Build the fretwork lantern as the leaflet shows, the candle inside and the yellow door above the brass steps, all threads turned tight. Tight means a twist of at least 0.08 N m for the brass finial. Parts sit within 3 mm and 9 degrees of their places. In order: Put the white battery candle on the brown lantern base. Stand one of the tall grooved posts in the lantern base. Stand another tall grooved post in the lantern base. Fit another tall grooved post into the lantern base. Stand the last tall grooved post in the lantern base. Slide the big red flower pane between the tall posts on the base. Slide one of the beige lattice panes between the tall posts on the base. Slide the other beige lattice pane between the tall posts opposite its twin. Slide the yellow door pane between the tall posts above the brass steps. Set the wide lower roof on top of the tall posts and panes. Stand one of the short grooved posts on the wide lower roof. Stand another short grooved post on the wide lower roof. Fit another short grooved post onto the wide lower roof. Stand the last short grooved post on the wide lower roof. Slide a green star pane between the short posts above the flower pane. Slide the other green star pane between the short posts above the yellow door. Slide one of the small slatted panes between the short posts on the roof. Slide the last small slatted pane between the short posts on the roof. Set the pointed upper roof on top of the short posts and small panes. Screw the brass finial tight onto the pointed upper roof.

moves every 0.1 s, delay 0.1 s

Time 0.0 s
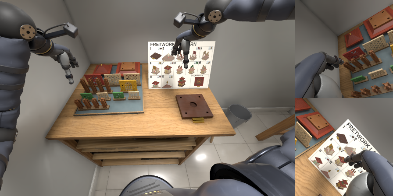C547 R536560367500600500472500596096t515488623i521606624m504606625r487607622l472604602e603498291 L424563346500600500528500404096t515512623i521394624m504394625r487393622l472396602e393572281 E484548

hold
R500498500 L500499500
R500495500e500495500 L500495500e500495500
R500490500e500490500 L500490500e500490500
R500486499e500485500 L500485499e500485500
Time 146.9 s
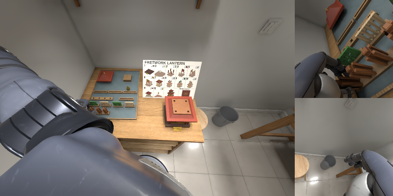C555 R628557290500600500557500582096t515488623i521606624m504606625r487607622l472604602e611496190 L389673344466594501499500400020t516470624i524434626m506435625r491460566l478461559e389549318 E535556

Lt501489497i499509498m500508498r500500498l500500499
Lt500498500i500503500m500503500r499500500l500500501
Lt500498500m500501500
Lt501488497i499504499m500505498r500500499l501499499
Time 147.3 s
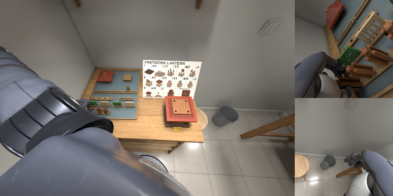C555 R628557290500600500557500582096t515488623i521606624m504606625r487607622l472604602e611496190 L389673344466594501499500400017t516470624i524437625m506438625r490460565l478461559e389549318 E535556

Lt502478492i498509496m499509495r500500497l501500497
L500499500i498510496m499510495l501500497
L500493500t501479493i499511497m499511496r500500497l501500497
L500485500t501479492i499512497m500511496r500500497
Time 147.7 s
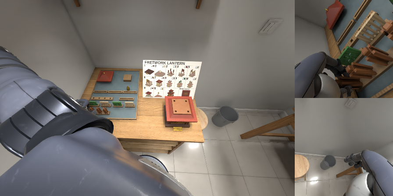C555 R628557290500600500557500582096t515488623i521606624m504606625r487607622l472604602e611496190 L390672344466594501499500400014t516467623i523437625m506439624r490460563l479461557e389549318 E535556

L501476500i499512496l500500498
L501468500t502480492i499511496r500500497l500500498
L503458500500501500500t501482494i499509497m499510496l500500498
L507452500500502500500t501483494i498508497m499509496r500499497l500499498
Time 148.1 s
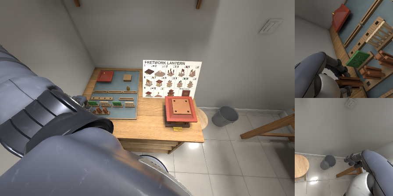C555 R628557290500600500557500582096t515488623i521606624m504606625r487607622l472604602e611496190 L390661344466594501499500400013t515467624i524438625m507439625r490460559l479461554e389540317 E535556

L514454501499504500500t501484495i498507498l500499498
L522461502499507500500t501485495m500508497
L531475504500509500500r500499499l500499499
L538488505500511499500
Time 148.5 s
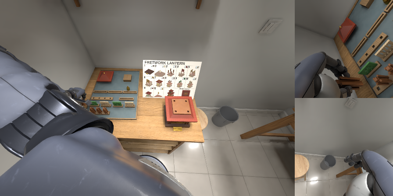C555 R628557290500600500557500582096t515488623i521606624m504606625r487607622l472604602e611496190 L397642345465594503491500400014t515467624i523438625m506439625r490459557l478459552e391521313 E535556

L545495505500514499500t501486496r500499499l500499499
L550496504500515500500
L553496502500516500500
L554496501500516500500
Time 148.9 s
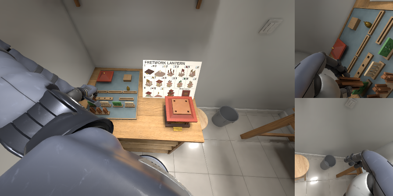C555 R628557290500600500557500582096t515488623i521606624m504606625r487607622l472604602e611496190 L418640347467594510471500404014t515468624i523438625m507439625r490458556l478458551e392521313 E535556

L554496501500516500500t501486496i500506498m499507497r499499500
L554496501500516499500t501487496
L553496501500516499500
L553495501500516500500
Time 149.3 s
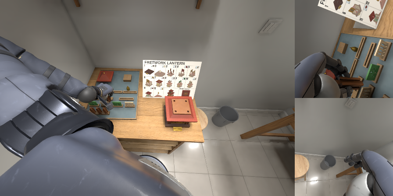C555 R628557290500600500557500582096t515488623i521606624m504606625r487607622l472604602e611496190 L441638348470594517449500414014t515468624i524438625m506439625r490457556l478458551e391528317 E535556

L553495500500515500500
L554495499500516499500
L553495500501516499500
L553494500501516500500
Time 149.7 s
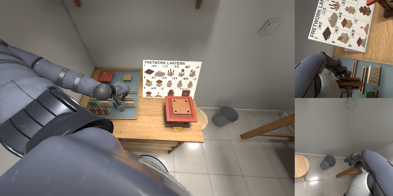C555 R628557290500600500557500582096t515488623i521606624m504606625r487607622l472604602e611496190 L464636348475594523430500428014t515468624i524438625m506439625r490457556l478458551e391543319 E535556

L553495500500516500500
L553495500500516500500
L553494499500516500500
L553494499500516500500
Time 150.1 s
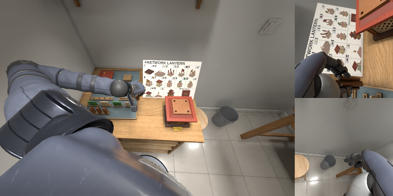C555 R628557290500600500557500582096t515488623i521606624m504606625r487607622l472604602e611496190 L487634348481594528416500446014t515468624i524438625m506439625r490457556l478458551e395566322 E535556

L553494499501516499500
L553494498501516499500
L553494498500516500500
L553494499500516500500
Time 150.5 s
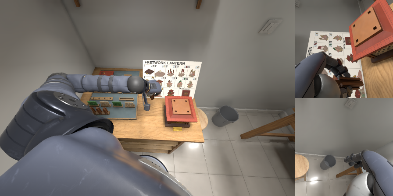C555 R628557290500600500557500582096t515488623i521606624m504606625r487607622l472604602e611496190 L510631348489594532405500468014t515468624i524438625m506439625r490457556l478458551e410585327 E535556

L552494499500516500500
L551495498500516500500
L546498499500514499500
L539502499500511499500
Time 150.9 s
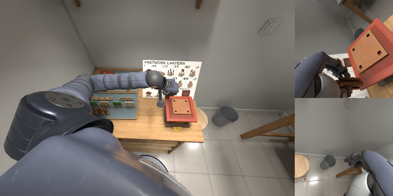C555 R628557290500600500557500582096t515488623i521606624m504606625r487607622l472604602e611496190 L533629347496594534400499491014t515468624i524438625m506439625r490457556l478458551e430593334 E535556

L526507499500508499500
L515510499500505499500
L505508500
hold
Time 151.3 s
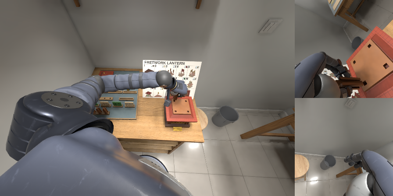C555 R628557290500600500557500582096t515488623i521606624m504606625r487607622l472604602e611496190 L544632347500594534400500501014t515468624i524438625m506439625r490457556l478458551e440596335 E535556

L499500500
hold
hold
L501502500501502501500
L501505501501504501500
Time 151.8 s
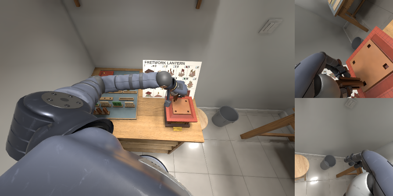C555 R628557290500600500557500582096t515488623i521606624m504606625r487607622l472604602e611496190 L544632347501594534400500501014t515468624i524438625m506439625r490457556l478458551e440597335 E535556

L501507501501503501500
L500509501
L500511500
L500511499
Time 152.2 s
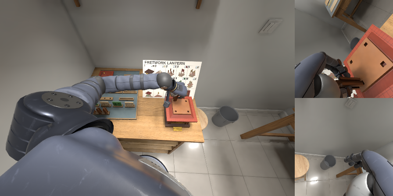C555 R628557290500600500557500582096t515488623i521606624m504606625r487607622l472604602e611496190 L544636347500594535400499505014t515468624i524438625m506439625r490457556l478458551e441597335 E535556

L500506499
hold
hold
Lt501493498i499503499m500503498
Lt499500500i500501500m500501500
